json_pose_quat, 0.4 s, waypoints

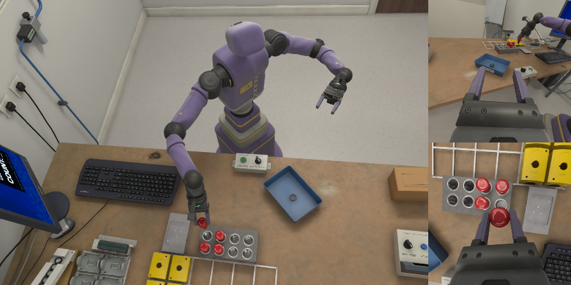R 431 -501 149, 47 -30 -83, -54 -84 0, 35. L 392 134 210, 37 -93 0, -93 -37 1, 50. Camera 898 -565 1421, -47 20 -86, 59 80 -14
{"right": {"position": [0.431, -0.501, 0.149], "rotation": [0.081, 0.919, -0.269, 0.278], "gripper": 0.035}, "left": {"position": [0.392, 0.134, 0.210], "rotation": [0.400, 0.585, -0.395, 0.585], "gripper": 0.050}}

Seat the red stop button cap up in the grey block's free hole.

{"right": {"position": [0.451, -0.510, 0.111], "rotation": [0.080, 0.917, -0.269, 0.282], "gripper": 0.025}, "left": {"position": [0.393, 0.134, 0.210], "rotation": [0.400, 0.584, -0.395, 0.585]}}
